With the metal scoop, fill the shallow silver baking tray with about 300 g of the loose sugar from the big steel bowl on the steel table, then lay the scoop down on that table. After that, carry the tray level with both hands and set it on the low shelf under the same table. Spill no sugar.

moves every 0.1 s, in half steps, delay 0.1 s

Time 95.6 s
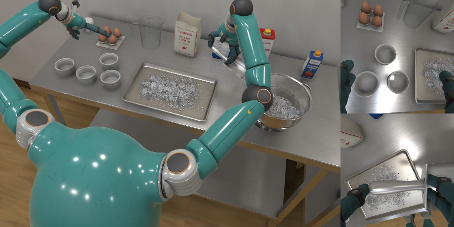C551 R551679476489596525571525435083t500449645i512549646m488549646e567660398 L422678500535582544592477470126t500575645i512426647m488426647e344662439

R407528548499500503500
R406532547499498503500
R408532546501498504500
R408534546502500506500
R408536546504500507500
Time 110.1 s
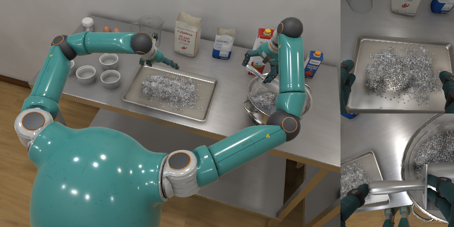C551 R583680451485596525579526445083t500449645i512549646m488549646e583663374 L490695477524582551594492468126t500575645i512426647m488426647e405664461

R398496537500498500500e481490536 L398476535496500493500
R395500540499498503500 L398476535496500495500
R395496540499496503500 L398470537496500495500
R395500538 L396476535496500495500
R396504537 L398476535496500495500
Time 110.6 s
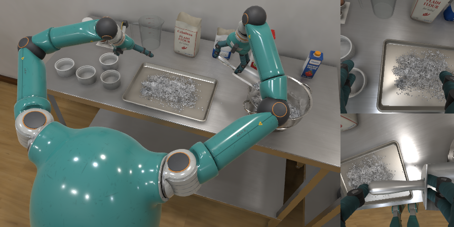C551 R556678461485596523581526447083t500449645i512549646m488549646e577660385 L463688486529583548594485468126t500575645i512426647m488426647e376664458

R396510535498498501500 L400474534496500493500
R397518533499498503500 L398474537496500493500
R399526532 L400476536496500495500
R400532530499498503500 L409478531496500495500e437486452
R400534530499498504500 L424480526
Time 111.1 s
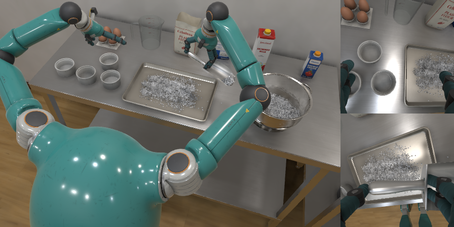C551 R528682471484596522581526448083t500449645i512549646m488549646e566661399 L436681495534582545593479469126t500575645i512426647m488426647e352664446

R405536526503500508500 L445484519499498498500
R410536522506500511500 L466490512499498498500
R420540514510500518500 L485496505
R431540509515498525500
R444538502518498530500 L502502499500500500500
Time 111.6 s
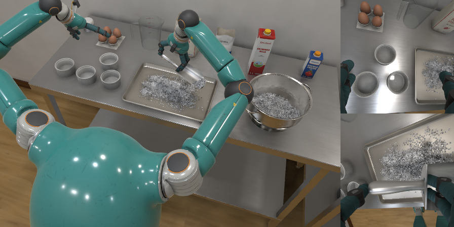C551 R503692478475594525579535449083t500449645i512549646m488549646e558668408 L422678500536582544592477470126t500575645i512426647m488426647e344662439

R453532497520500533500
R476514491520500533500 L500500500
R497496486520500533500e548542454
R513484483520500533500
R521480480520500533500
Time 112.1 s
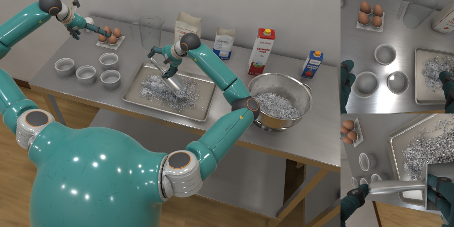C551 R493698477450576541564564459083t500449645i512549646m488549646e567682401 L422678500536582544592476470126t500575645i512426647m488426647e344662439

R523482480519500532500
R521480482521500531500
R520482483521500531500
R517484482520498533500
R517486482520498533500
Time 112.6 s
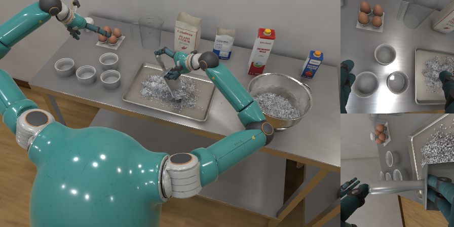C551 R497692472431549553541587474083t500449645i512549646m488549646e578694386 L422678500536582544592476470126t500575645i512426647m488426647e344662439

R517490482519500532500
R521494480521500531500
R526496478522500533500
R532500475520500533500
R533504474519500532500
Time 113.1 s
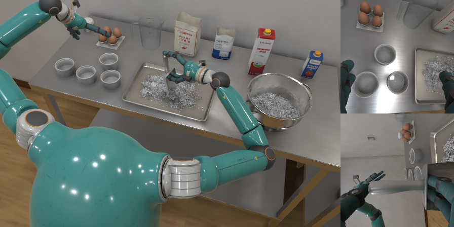C551 R502689467421515559513599492083t500449645i512549646m488549646e580711372 L422678500536582544592476470126t500575645i512426647m488426647e344662439

R530506477519500532500
R523508480520500533500
R510510486519500532500
R495510491517500526500
R475506500513500519500
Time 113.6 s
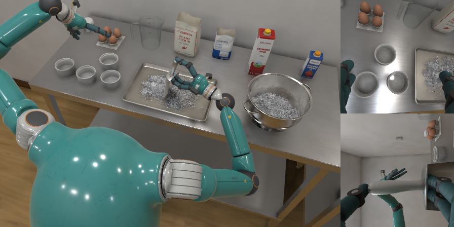C551 R509690461421480558483598510083t500449645i512549646m488549646e568736362 L422678500536582544592477470126t500575645i512426647m488426647e344662439

R461504509508500512500
R454502513504500507500
R452500514
R461500511
R475500508
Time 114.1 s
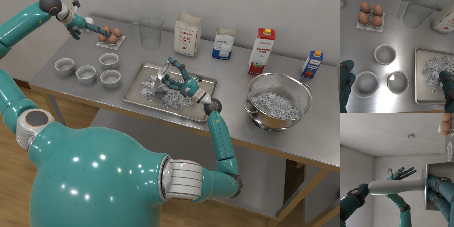C551 R500691463424468557473595517083t500449645i512549646m488549646e558744365 L422678500536582544592477470126t500575645i512426647m488426647e344662439

R489500504
hold
hold
R500500500
hold
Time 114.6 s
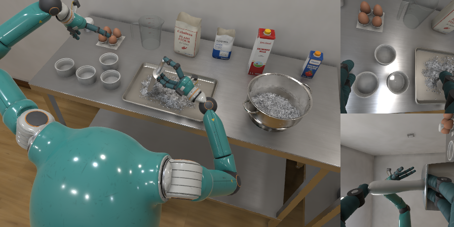C551 R496691465424468557473595517083t500449645i512549646m488549646e557744367 L422678500536582544592477470126t500575645i512426647m488426647e344662439

hold
hold
R499500498
hold
hold
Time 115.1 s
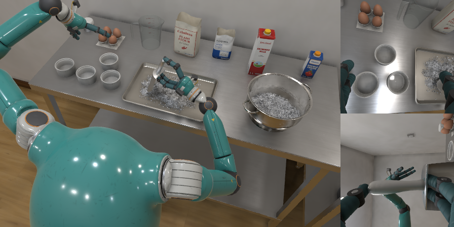C551 R496691464424468557473595517083t500449645i512549646m488549646e557744367 L422678500536582544592477470126t500575645i512426647m488426647e344662439

hold
R499496504499500496500
R497492510494500489500
R492486515487500481500
R490484520483500474500
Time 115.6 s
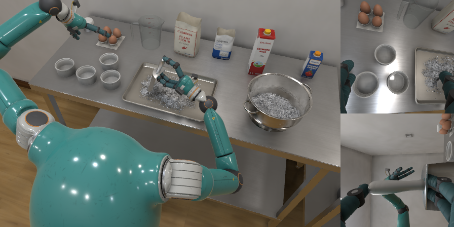C551 R496690466422474558478597514083t500449645i512549646m488549646e564737369 L422678500536582544592477470126t500575645i512426647m488426647e344662439

R489482525482500470500
R489482525480500467500
R490482527478500467500
R490484527478500467500
R489492525478500467500
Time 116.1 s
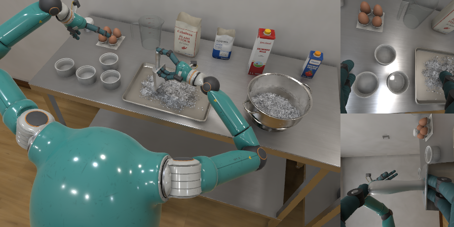C551 R493687472420504560504600497083t500449645i512549646m488549646e576713378 L422678500536582544592477470126t500575645i512426647m488426647e344662439

R491498524480500467500
R493504523480500467500
R491510524478500467500
R491514522478500467500
R493514522480500467500 L502500499
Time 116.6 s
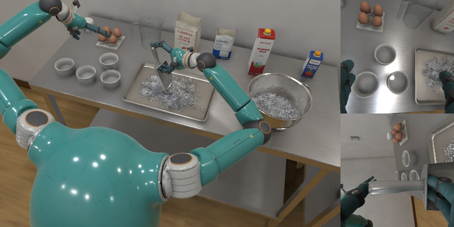C551 R491687478427540555533592478083t500449645i512549646m488549646e575692390 L422678500535582544592477470126t500575645i512426647m488426647e344662439

R497510522481500468500 L508504493502500499500
R503502520482502470500 L521508487504502501500
R525480513486504477500 L540514476507502502500
R549460502491504486500 L559520463510504503500
R571444497496506493500 L577526453513504502500
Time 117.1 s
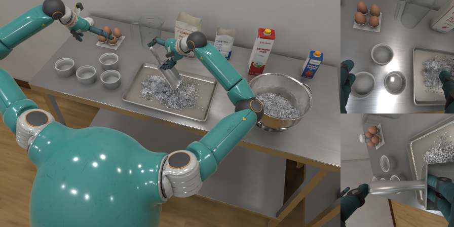C551 R493689483442566547555575463083t500449645i512549646m488549646e568678400 L427680497536581547592478468126t500575645i512426647m488426647e345662440

R580432494498508494500 L587530445516504503500
R584428493499508496500 L591532444516506503500
R585428490497508499500 L591532444516506503500
R588442487501508502500 L589530445516504503500
R595452481505508503500 L591530444516506503500
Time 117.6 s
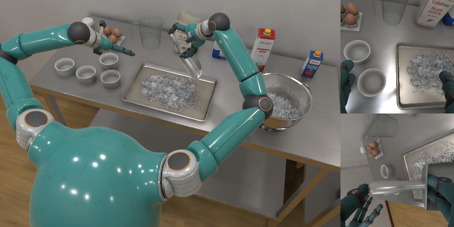C551 R514671481447570548556571458083t500449645i512549646m488549646e572668395 L450687483536575556591485461126t500575645i512426647m488426647e358666450

R601466474506508506500 L591532444516506503500
R606474470508508510500 L591532444516506503500e609506535
R606480470510510509500 L591532444516506503500
R605480469510510509500 L589532445516504503500
R605480467510508511500 L580528450514504504500
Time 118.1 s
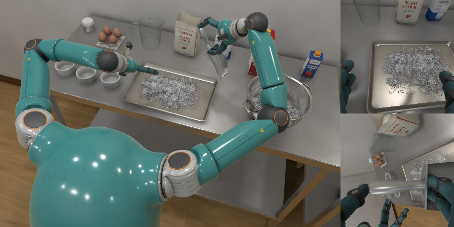C551 R541662475447563557548578458083t500449645i512549646m488549646e581668381 L475696468537567564589494455126t500575645i512426647m488426647e386668461

R607480468510508511500 L568524458513504502500
R605480469510508509500 L547516471509504501500e562490496
R605480469510508509500 L528512482504502501500e534476495
R603480467510508509500 L512504492e513478496
R602480470510510509500
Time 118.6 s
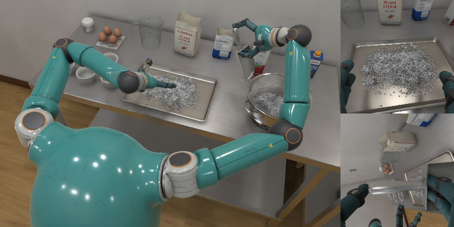C551 R570656466446551567536586463083t500449645i512549646m488549646e586669368 L490701458538561570588500452126t500575645i512426647m488426647e408667461

R602482470510510509500
R592486473508508510500
R573486478507506508500
R546490487 L500500500
R521496495503502501500
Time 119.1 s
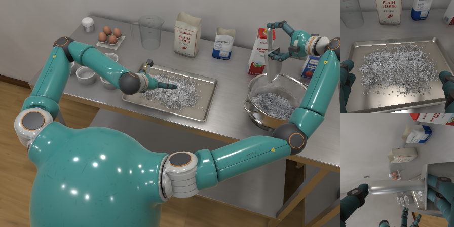C551 R594651458447540575526592469083t500449645i512549646m488549646e587668365 L491701458538561570588500452126t500575645i512426647m488426647e408666461

R506498500
hold
hold
hold
hold
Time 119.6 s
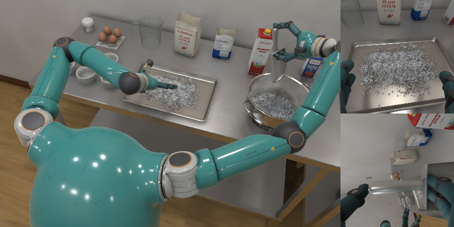C551 R598650457447539576525592470083t500449645i512549646m488549646e587667366 L491701458538561570588500452126t500575645i512426647m488426647e408666461

hold
hold
hold
hold
hold
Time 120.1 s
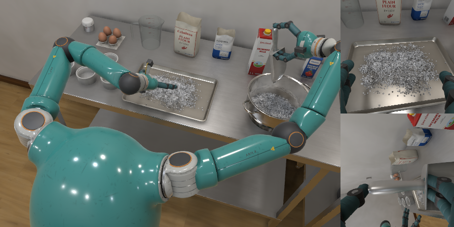C551 R597650458447539576525592470083t500449645i512549646m488549646e587667366 L491701458538561570588500452126t500575645i512426647m488426647e408666461

R505514496501500502500 L513500496
R513532494506500504500 L528500490
R524560490510500509500 L549500483
R533580485513500513500 L561500479
R535590484515500512500 L553500482e554482484
